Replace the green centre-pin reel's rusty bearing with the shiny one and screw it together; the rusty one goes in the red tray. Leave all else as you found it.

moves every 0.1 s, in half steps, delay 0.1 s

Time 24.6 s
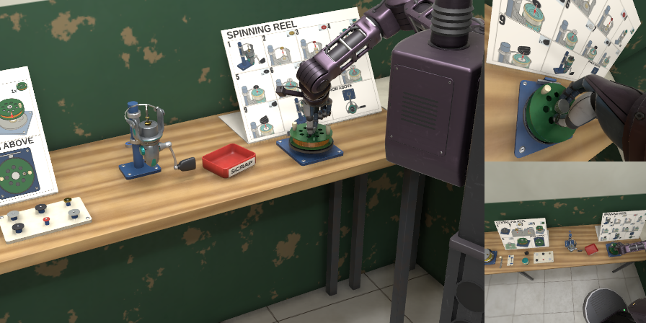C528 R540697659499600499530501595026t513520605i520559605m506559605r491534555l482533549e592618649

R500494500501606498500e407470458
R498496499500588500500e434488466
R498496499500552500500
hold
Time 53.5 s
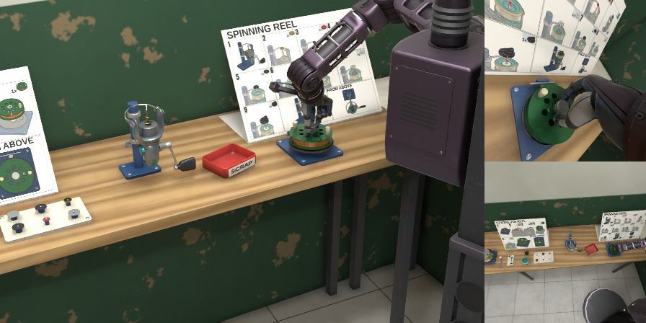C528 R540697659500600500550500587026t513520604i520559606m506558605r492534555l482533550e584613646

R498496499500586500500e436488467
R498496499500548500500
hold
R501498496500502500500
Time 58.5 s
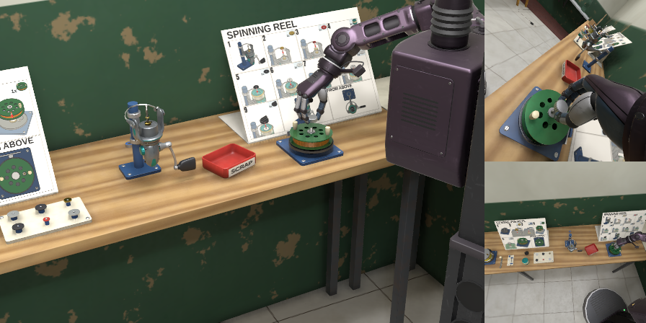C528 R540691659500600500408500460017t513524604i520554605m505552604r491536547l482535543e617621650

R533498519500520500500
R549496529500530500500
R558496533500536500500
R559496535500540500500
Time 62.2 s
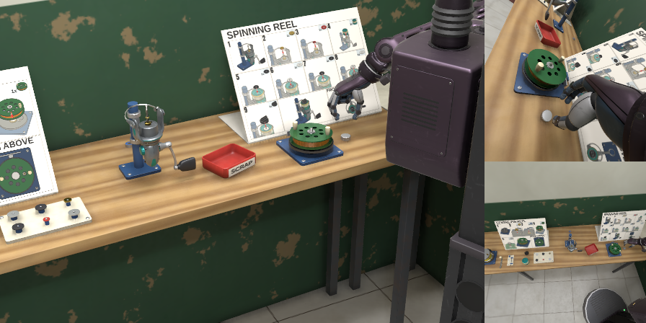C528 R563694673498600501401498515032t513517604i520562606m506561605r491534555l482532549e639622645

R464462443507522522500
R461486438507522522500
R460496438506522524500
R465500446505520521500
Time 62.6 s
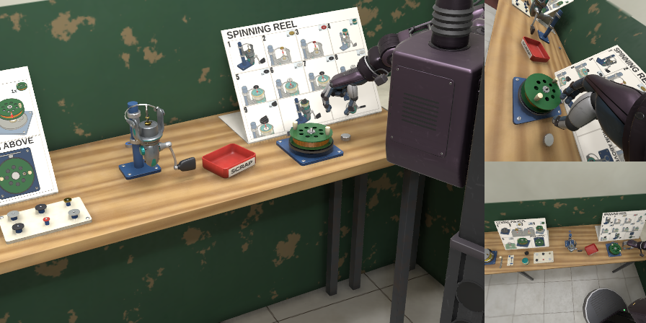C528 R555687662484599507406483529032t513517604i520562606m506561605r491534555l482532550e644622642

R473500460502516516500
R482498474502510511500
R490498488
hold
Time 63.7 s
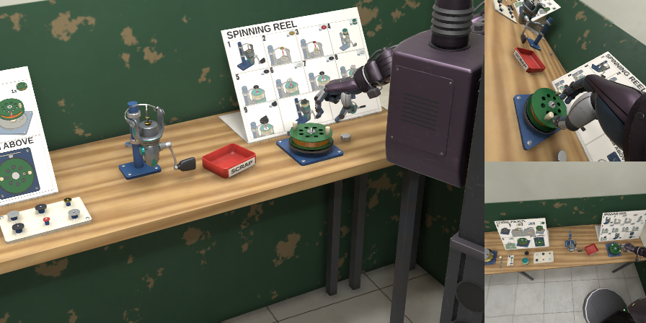C528 R550687655475596511411473537032t513517604i520562606m506561605r491534555l482532550e644626642

R501538498t500503500i500498500m500499500r500500501
R501538498t501511498i499495499m500495499r500500499
R500534500t500501500i500499500m500499500r500500501l501500501
R499524497t501509498i500495499m500495499r500500499l501500499
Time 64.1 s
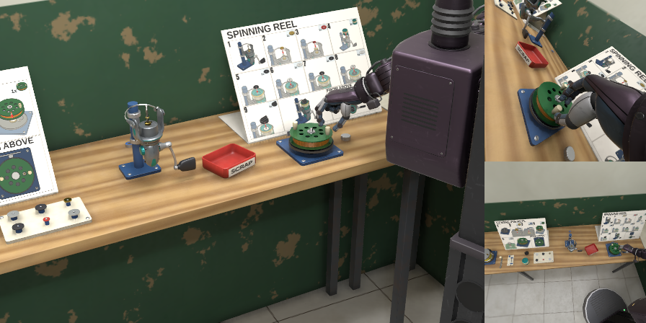C528 R550695655474596511412472538020t513524603i519557605m506558604r491534555l482533549e642628643

R499514497t500500501i500499500m500499500r500500501l501500500
Rt499496501i500502500m500501501
Ri500503501m500502501l500500501
hold
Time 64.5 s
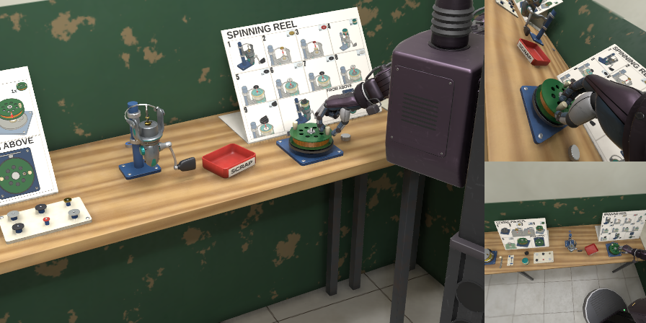C528 R550697655474596511412472538020t513524604i520556605m506557605r491534556l483533549e641630643

hold
Rt500505500i500495500m500495500
Rt500505500i500494500
Ri500494500m500495500
Rt500503500i500494500m500495500
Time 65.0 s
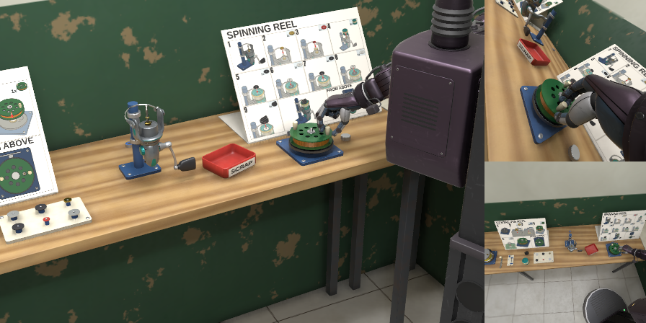C528 R550697655474596511412472538017t513525604i520554606m506554605r491534556l482533550e641630643

Rt500503500i500494500m500495500
Rt500503500i500494499m500495500
Rt500504500i500493499m500495500
Rt500499500i500498499m500499500
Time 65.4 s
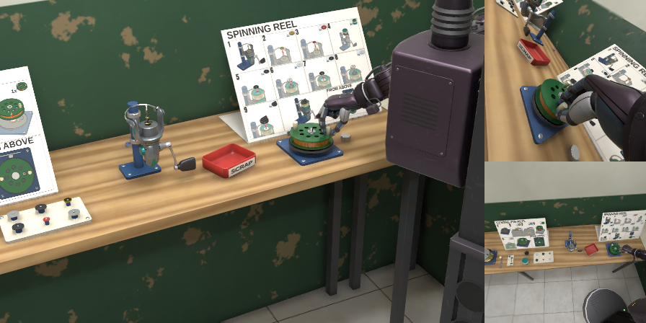C528 R550697655474596511412472538008t513528604i520548606m506549605r491534556l482533550e641630643

Rt501505498i499497498m499498498r500500499
Rt501511496i498495498m499496497r500500497l500500498
Rt502515495i498493498m499494497
Ri498492497l501500498
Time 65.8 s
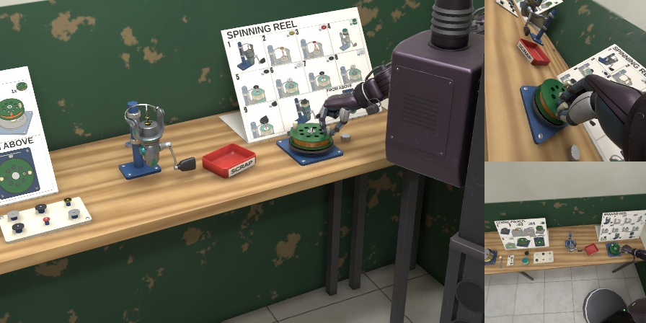C528 R550697655474596511412472538006t512529604i520547605m505547605r491534555l482533550e641630643

R501496498502500501500t501509497i499494498m500496498r500500498l501500498
R501492498502500505500r500500498
R501488498502500505500r500500498l500500498
R501484498r500500498l500500498
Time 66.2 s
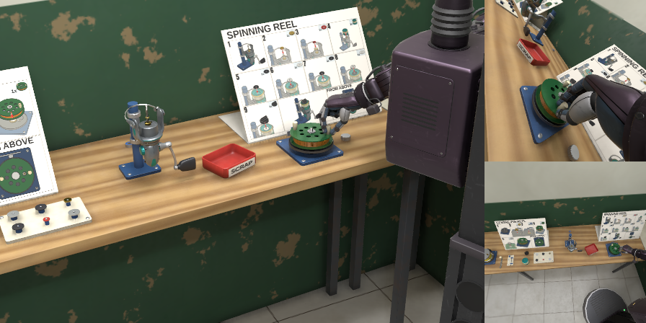C528 R550697655473596511412471538005t512529604i520546606m505547605r492534552l482533547e642630643

R498482499
R498476499t501510497r500500498l500501498
R499470497501500503500t502511496i498494497m500495497r500501498
R501466498t502513496i498493497m500494497
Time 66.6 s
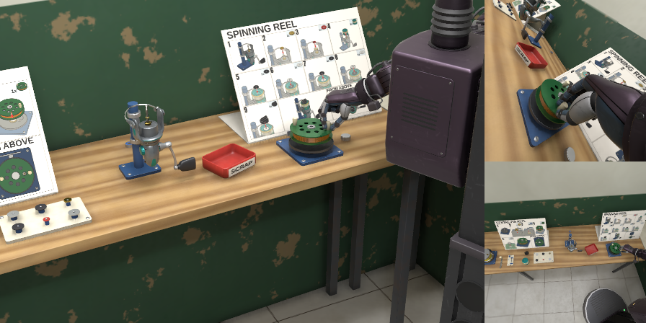C528 R550694655472595512413470538005t512529604i520546606m505547605r492533550l482534545e643629642

R501466498r500501499l500501499
R499468497t502514495i498492497r500501499
R499476497
Rr500501499
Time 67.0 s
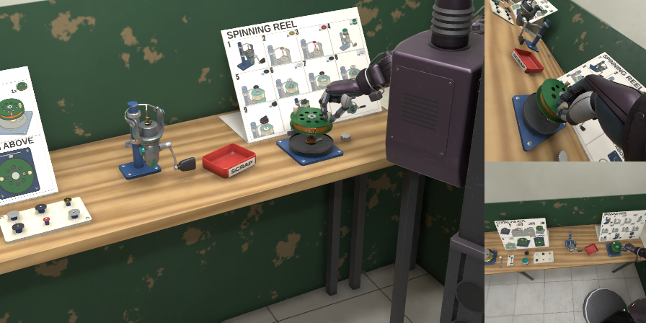C528 R550687655471595512413469538004t512529604i520546605m505547604r492535548l482535543e645627642

hold
hold
hold
hold
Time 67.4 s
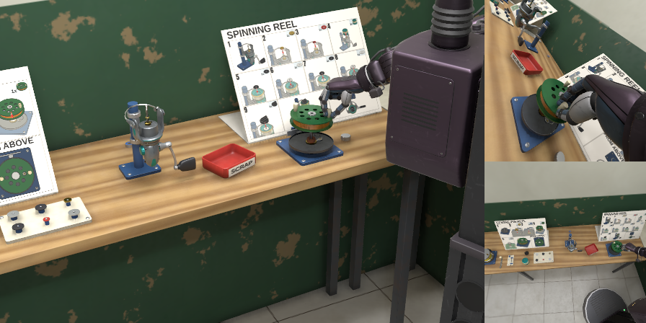C528 R550686655471595512413469538004t512530604i520546605m505547604r492535547l482535543e646626641

hold
hold
hold
Re504508495
Re505518493
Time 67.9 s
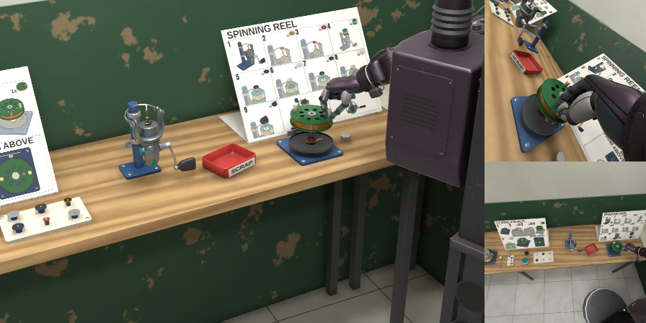C528 R550686655471595512413469538004t512530604i520546605m505547604r492535547l482535543e646626641

hold
Re505518493
Re507520492
hold
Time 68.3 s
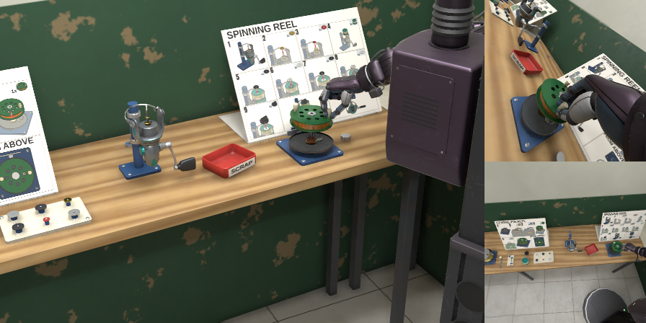C528 R550686655471595512413469538004t512530604i520546605m505547604r492535547l482535543e647629640

Re505518493
Re507520492
Re508524490
Re505522491
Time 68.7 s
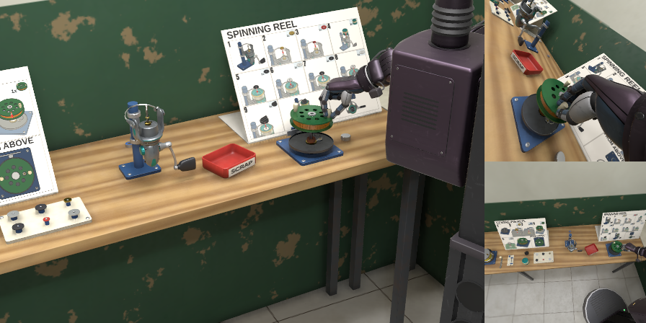C528 R550686655472595512413469538004t512530604i520546605m505547604r492535547l482535543e648633639

Re506526489
Re504528489
R498498499e505532487
Re503536486
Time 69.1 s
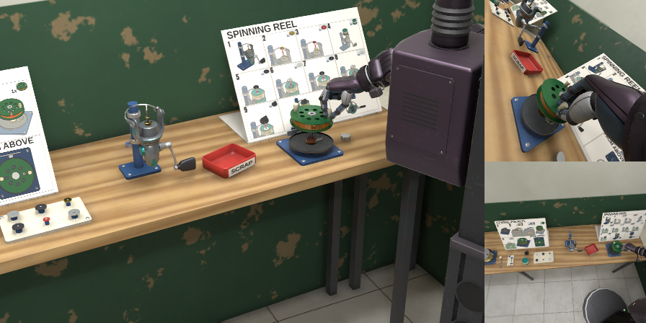C528 R550686655472595512413469538004t512530604i520546605m505547604r492535547l482535543e649639637

Re502540484
Re502546479
R512498502500498500500e513518483
R531498510500494500500
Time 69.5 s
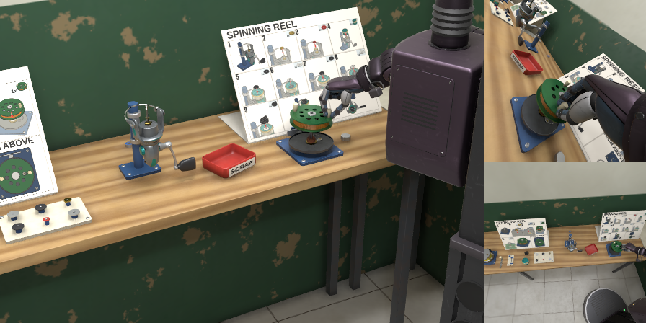C528 R550686655471595512413469538004t512530604i520546605m505547604r492535547l482535543e650647634

R549498517501492498500
R561498521501490498500
R565498525500490500500
R565498525498490499500
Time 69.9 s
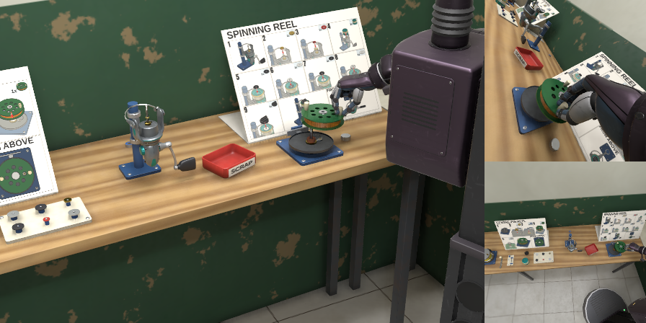C528 R559686659472595511411470533004t512530604i520546605m505547604r492535547l482535543e656634633

R564498522499488497500
R567498521499488497500
R569498522498488499500
R568498524498488499500
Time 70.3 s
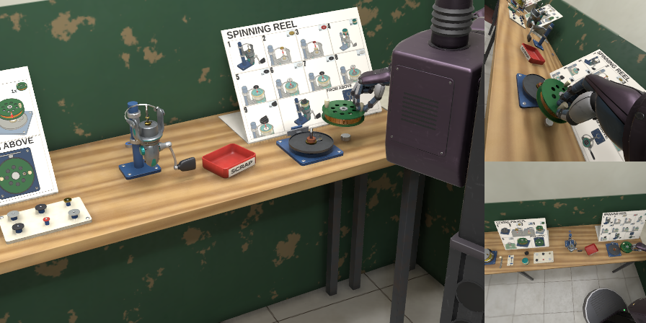C528 R573686664472596508408471526004t512530604i520546605m505547604r492535547l482535543e655611634

R568500524499488497500e480452503
R566500523499490497500
R564504522499490497500
R561512521498490499500
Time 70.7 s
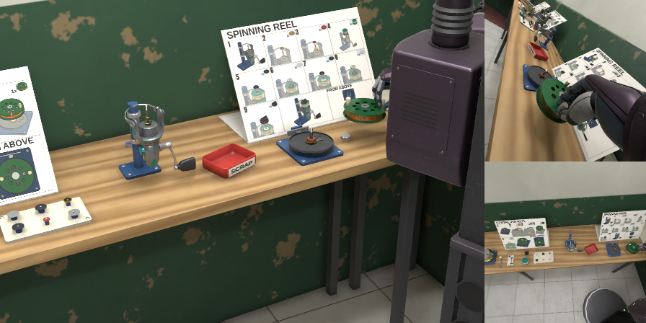C528 R587686669472596504406472519004t512530604i520546605m505547604r492535547l482535543e653601634

R546530515498492499500
R529548509500494500500
R513558505
R504558501
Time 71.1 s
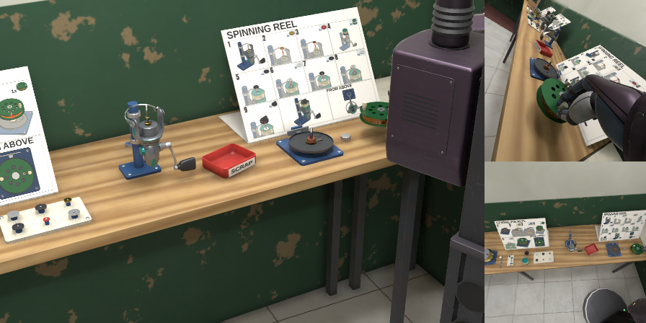C528 R597692673472596502405472514004t512530604i520546605m505547604r492535547l482535543e652604636

R501550498
R499538497
R499528497
R496522499
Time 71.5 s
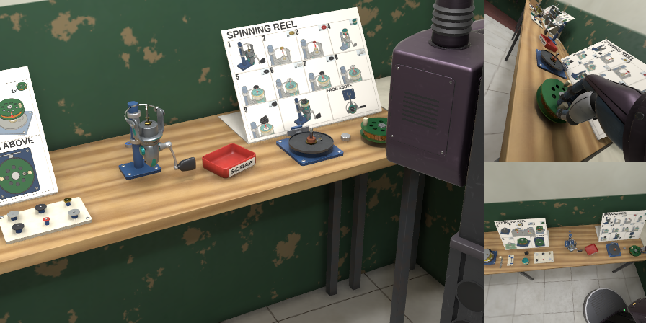C528 R598702673472596502405472513004t512530604i520546605m505547604r492535547l482535543e655616636

R498514499
hold
hold
hold
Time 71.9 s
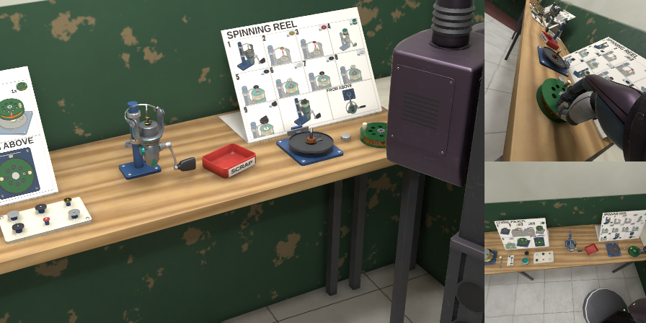C528 R598705673472596502405472513004t512530604i520546605m505547605r492535547l482535543e656620635

R499502497t501509497i499495498m500496498
Rt500502500i500499500m500499500
R499502497498500499500t500498500i500501500m500501500
Rt500496500i500503500m500503500
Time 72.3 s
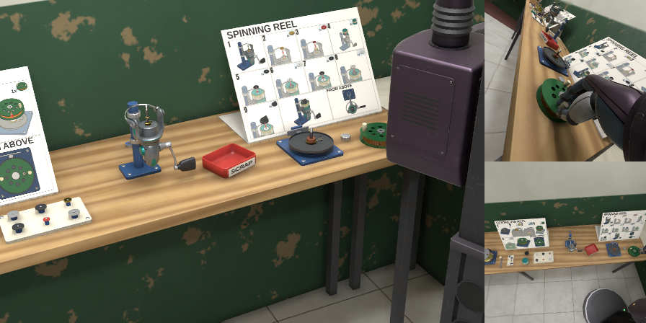C528 R598705673472596502405472513005t512530604i520547606m505548605r492535547l482535543e656620635

Rt500492500i500508500m500507500r500500501l500500501
Rt500484501i500516499m500514500r500500503
Rt501482501i499514499r500499503l501498503
Rt501489500i499507499m500507500r500499505l500499503
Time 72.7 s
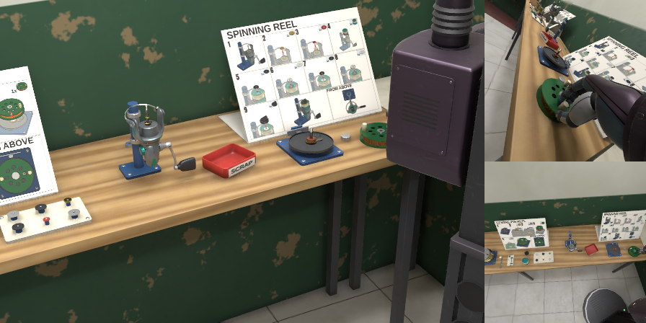C528 R598706673473596501405473514019t512523604i520555606m505555605r492535548l482535544e656621635

Rt500499500i500501500m500501500r500499504l501498503
Rt500503500r500499504l501498503
R499492497r500500502l501499502
R499474497t500502500r500500502
